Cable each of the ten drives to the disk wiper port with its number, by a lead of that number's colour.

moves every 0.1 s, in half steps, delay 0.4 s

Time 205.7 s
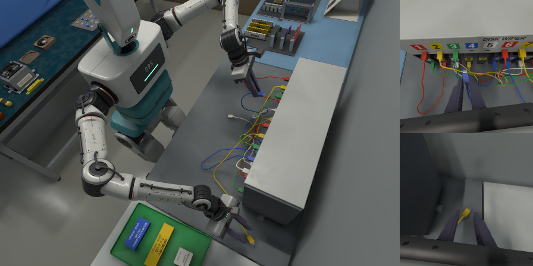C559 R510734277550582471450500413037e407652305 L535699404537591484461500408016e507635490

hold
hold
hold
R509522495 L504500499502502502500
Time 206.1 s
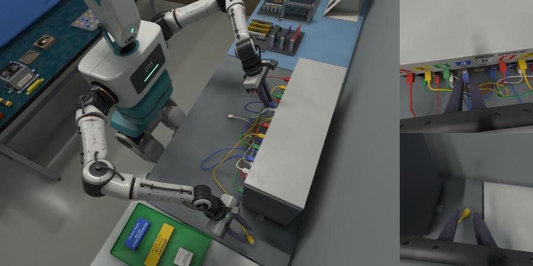C559 R511734277550582472450500413037e407652305 L545704397537591481455500411016e508638484

R515544490 L509500495503504504500
R513546492 L511502493501504504500
R507532493 L509500495
R504520497 L513500496
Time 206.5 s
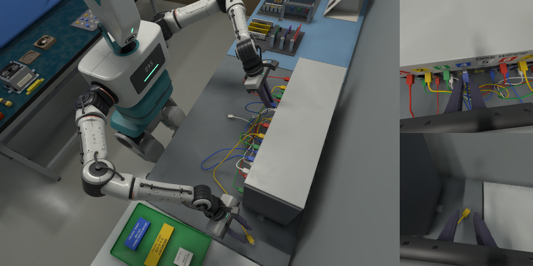C559 R511735277550582471450500413037e408654306 L545704397537591481455500411016e508639484

R504516500 L519500490
R505510505 L524502487499498496500
R509506509e513492506 L530502484495498491500
R507506509e507490505 L536502482493500489500
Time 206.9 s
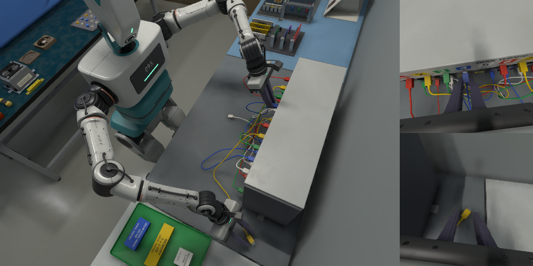C559 R513743275550582472450500413037e412659307 L546704396534592482453500412016e509639482

R505506505500500502463e502498502 L541502481493500489500
L538500483
L536500482
L526502487495500493500
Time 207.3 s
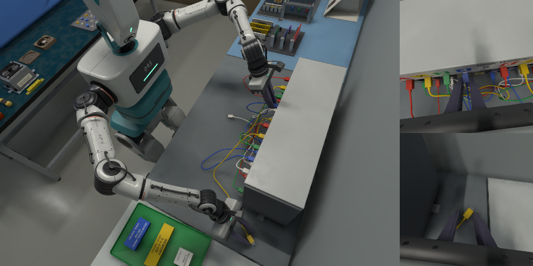C559 R514744277550581471451500413037e413658308 L548704395535592482454500411016e509640480

L515502494495500495500
L506502497496500498500
L502502498498500500500
L500502498
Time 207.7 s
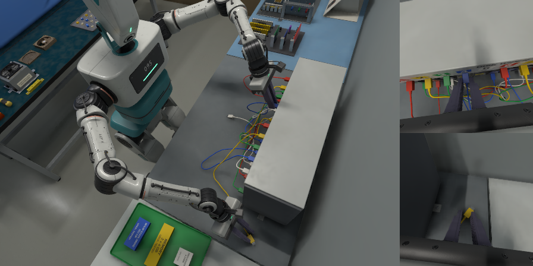C559 R514744277550582471450500413014e413658308 L548704395534592483453501411016e509640480

hold
R504504499 L502502500
hold
R500504498
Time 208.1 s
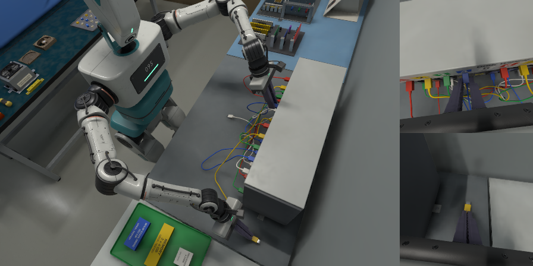C559 R514744277550582471450500413002e413658308 L548704395534592482453500411016e509640481

R498502498500502500500 L500502500
R492500497502510502500
R484496498505518507500e498502500
R470498498505526509500e496502498
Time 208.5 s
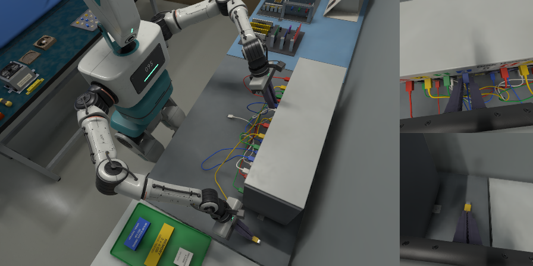C559 R515744277550582471450500413002e414658308 L548704395534592482453500412016e509640481

R460502497505532507500e494494497
R462502497505532507500e500492500
R470504498507528507528e507490505
R486502500503516504500e509492505
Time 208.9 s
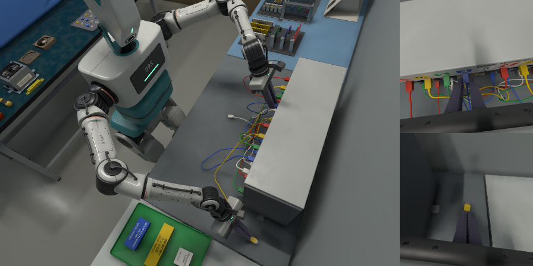C559 R512744277544584469442500419002e413658308 L548704395535592481453500412016e509640481

Re506502503
hold
R500502498
hold
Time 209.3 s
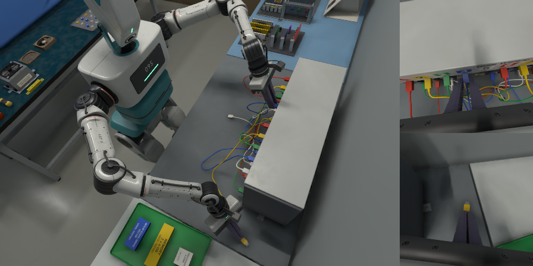C559 R505744277533587464425500433002e413656308 L548704395535592481453500412016e509640481

hold
hold
hold
R505500495502508502504
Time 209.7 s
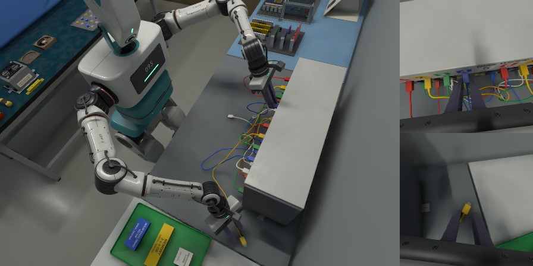C559 R504744276532587463425500434030e414656308 L548704395535592481453500412016e509640482

R512500487504514502500
R514504488504516502500
R512506487504514502500
R507504493502508502500
hold
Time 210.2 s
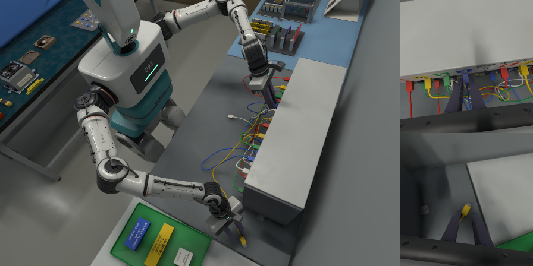C559 R505744275530588463423500437030e415657309 L548704395535592481453500412016e509640482

hold
R500500500500500500466
hold
hold
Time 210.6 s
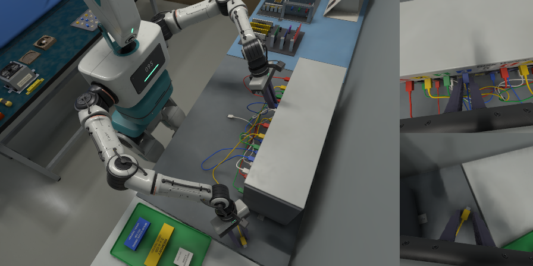C559 R507745273526589463418500443034e420659312 L548704395535592481453500412016e509640482

hold
hold
hold
hold
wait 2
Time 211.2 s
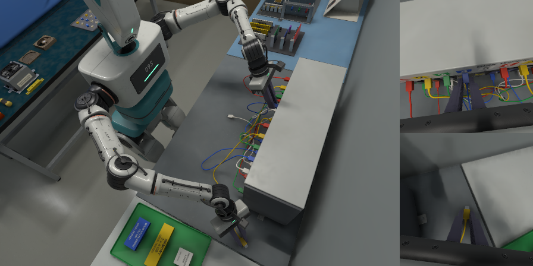C559 R507745273525589462418500443016e420659312 L548704395535592481453500412016e509640482

hold
R500502500
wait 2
R491478507 L500502500502500500514
R480452516
R471426521500498500500e456444482
R465412526500496500500
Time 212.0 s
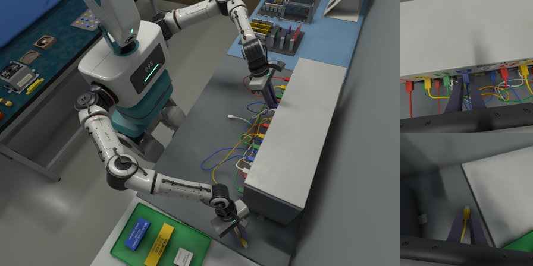C559 R507745273526589462418500443016e420659312 L548704395535592481453500412016e509640482

R460404527
R458404527500496500500 L498494500
R460404527 L487478506
R462404530502496502500e452458496 L474464515498504500500e493476525
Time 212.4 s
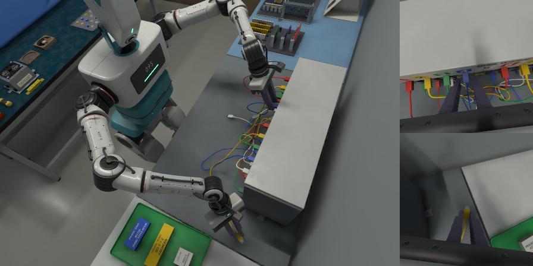C559 R501730278527589463419500442016e411649308 L548704395535592482453500412030e509640481

R465408540502494502500e460458501 L459464525500518500500
R471418555500492500500e467462504 L449476534502530502500
R489446575500492500500 L457488537500534502500
R504474595500492502500 L471496537500536502500
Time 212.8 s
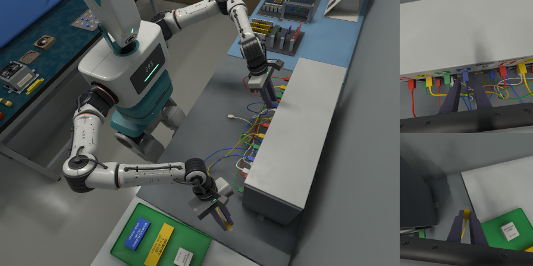C559 R493712283528589463420500440016e401642306 L546701396535592482453500412030e509639482

R516492603498490502500 L482502534502536502500
R519498605500488500500 L486504531502536502500
R519500605500488498500e538478523 L489502527502536500500
R519500605500488498500e541474527 L491502527502534500500
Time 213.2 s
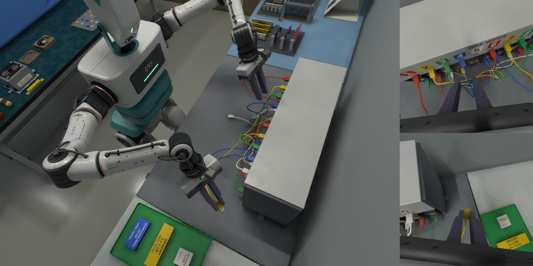C559 R489697300530588465424500435016e396633307 L536696405528592473432500427030e507637497

R521500605500488500500e547478530 L493504525502534502500
R524502604502488500500e552482533 L493504523502536502500
R532502601500488498500e558486539 L493504523500536500500
R542500598500488498500e563488546 L493502523500534500500
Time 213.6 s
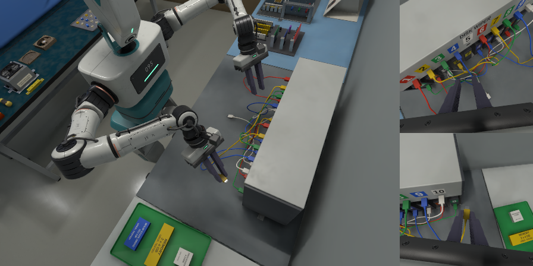C559 R493696324534588466430500428016e404628312 L533697411520593468415500448030e506641507

R553498593500488498500e566492550 L493504523502534500500
R562500586500488498500e568498555 L495504524502536500500
R566502583500490498500e567504561 L495504522502536500500
R571500579500490498500e565508564 L495504524502536500500
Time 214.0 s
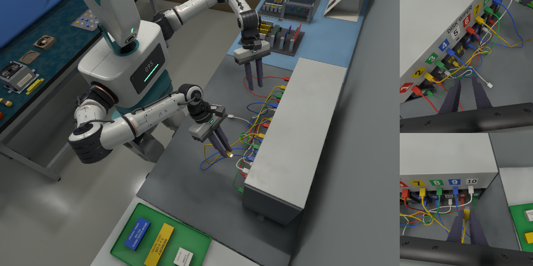C559 R499696343537587469436500423016e413625318 L532697416511593464405500470030e505644511

R573498577500490498500e560512568 L493504525502536500500
R573498577500490498500e558516572 L493504525500534500500
R573504577500492498500e555522577 L493504525500534500500
R572510573500492498500 L492504529502536498500
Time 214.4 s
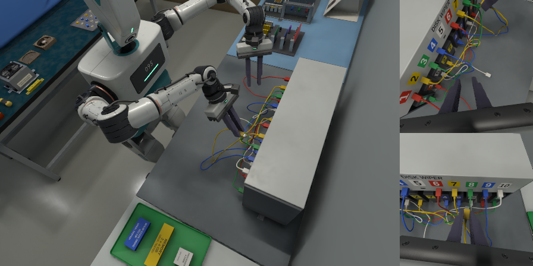C559 R515696365540587472443500418016e432625335 L530698422500593464400500500030e504647515

R561538558498494498500 L492506531502536498500
R550570536499494496500 L490506535502536500500
R533592514 L488506545502534500500
R518602498500496498500e518552504 L486508551500532500500
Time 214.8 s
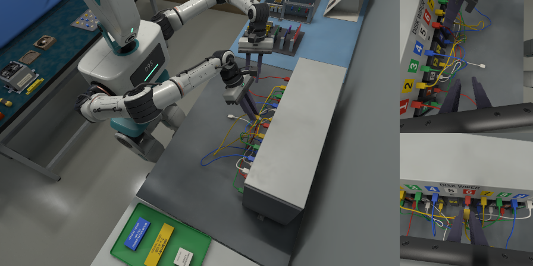C559 R531698382541588475448500414016e445630352 L529699428491594466404500527030e503649518

R513604492e514552502 L486508549500528500500
R511598491500496500500e512550503 L489506541502520500500
R509578493 L493502523502510500500
R504552497
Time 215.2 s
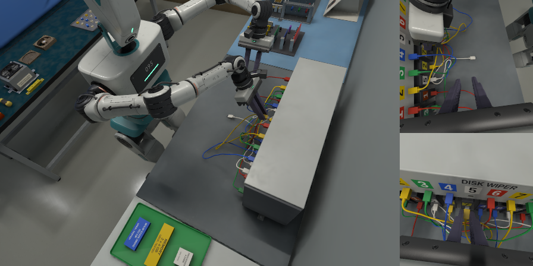C559 R539716387543587476451500413016e451642359 L526701437482594470414500551030e501651522

R502526498
R500508498
hold
hold
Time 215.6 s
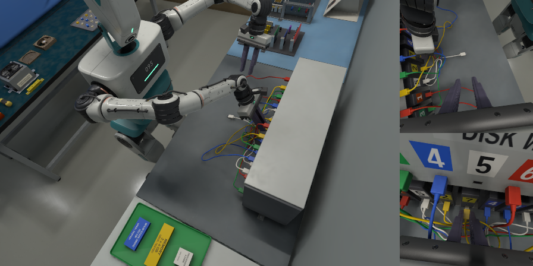C559 R541733386544587477453500412016e454651360 L525701443480594472420500559030e500652525

R506500497502498502500
R511500495501498504500
R511500495
R511500495500500500500
R513502492
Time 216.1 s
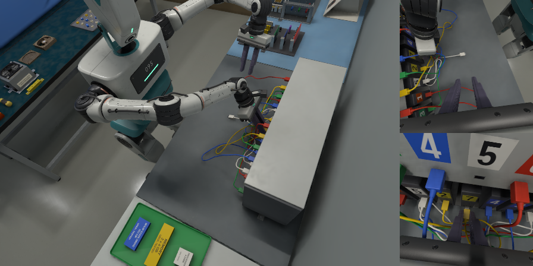C559 R541734386544587476453500412016e454652360 L525701443480594473419500559030e500652524

R520502488
R526502485499500494500
R534502482495500489500
R532502484
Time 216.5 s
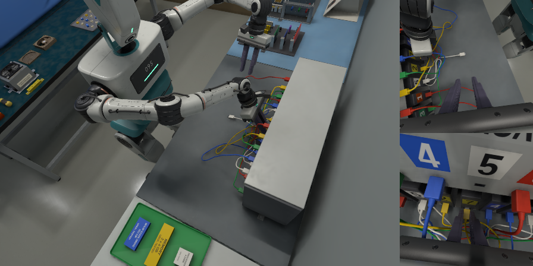C559 R543734385542588478454500411016e454654361 L524701443480594473419500559030e500652524

R537500480497498490500
L506504499
hold
R526502487497500492500
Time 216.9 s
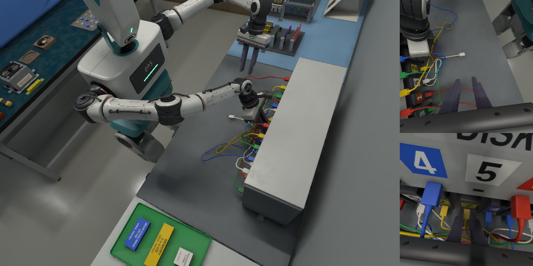C559 R544734384542588477453499412016e454655362 L524701443480594473419500559030e500652524

R515502492499500494500
R509502495500500496500
R502500498502500498500
R502500500
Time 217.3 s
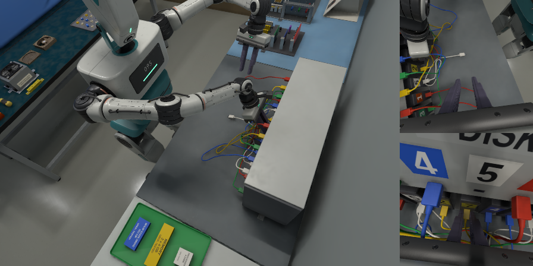C559 R544734384542588477453499411016e454656362 L524701443480594472419500559030e500652524

hold
hold
R502502500500500500514
hold
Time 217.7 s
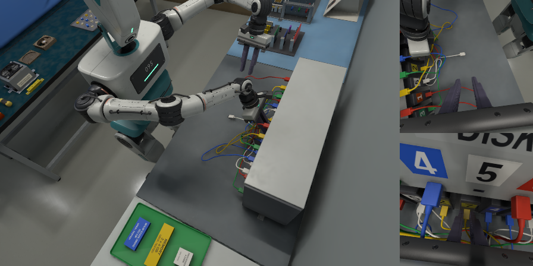C559 R544734384542588478453500411016e454655361 L525701443480594473419500559030e500652524

hold
hold
hold
hold
R494488501e498480500
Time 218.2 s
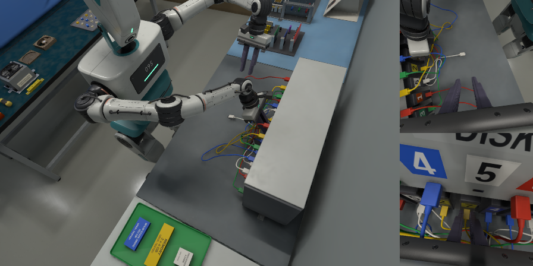C559 R544734384542588478453500412016e454655361 L525701443480594473419500559030e500652524

R485470506e495466493
R472448515
R461430519
R457420523
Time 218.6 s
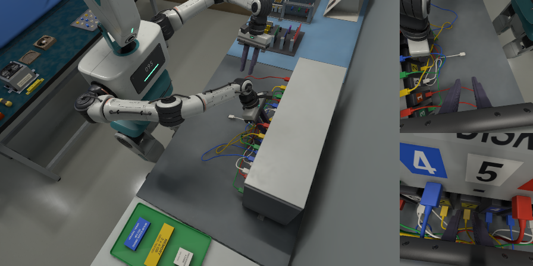C559 R544733384542588478454500411030e454654361 L525701443480594473419500559030e500652524

R457418523
R453418520e477438489 L499502490500506500500
R447420518 L496502469500514500500
R439432507 L492502453500524498500
